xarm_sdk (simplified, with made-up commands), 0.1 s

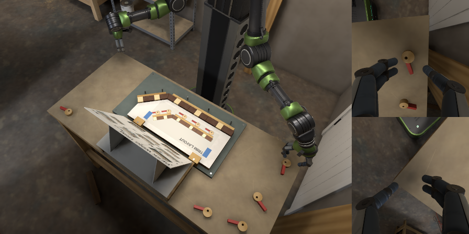R 353 -397 88, 0 0 -100, 55 83 0, 49, tips 0 -34 146, 12 32 146, -12 32 146. L 239 722 82, 0 0 -100, 0 100 0, 52, tips 0 35 145, 12 -34 146, -12 -34 146. Base. Camera 898 656 1094, -36 -39 -85, -72 69 -1
right.set_servo_cartesian([352.5, -397.3, 88.3, 180.0, 0.1, 146.5])
right.set_gripper_position(331)
right.move_thumb(0.0, -34.0, 145.5)
right.move_index(11.5, 32.1, 146.2)
right.move_middle(-11.5, 32.4, 146.1)
left.set_servo_cartesian([239.5, 722.3, 81.6, 179.8, -0.1, 179.8])
left.set_gripper_position(348)
left.move_thumb(0.0, 34.8, 145.3)
left.move_index(11.5, -34.0, 146.3)
left.move_middle(-11.5, -33.7, 146.4)
base.move(0.0, 0.0, 0.0)

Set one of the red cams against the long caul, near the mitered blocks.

right.set_servo_cartesian([396.1, -404.0, 88.1, 180.0, 0.0, 159.9])
right.set_gripper_position(347)
right.move_thumb(0.0, -35.3, 145.5)
right.move_index(11.5, 33.4, 146.2)
right.move_middle(-11.5, 32.9, 146.2)
left.set_servo_cartesian([236.9, 716.5, 58.3, 179.8, -0.1, 180.3])
left.set_gripper_position(346)
left.move_thumb(0.0, 34.5, 145.3)
left.move_index(11.5, -34.1, 146.2)
left.move_middle(-11.5, -33.8, 146.3)
base.move(0.1, -0.1, 0.0)
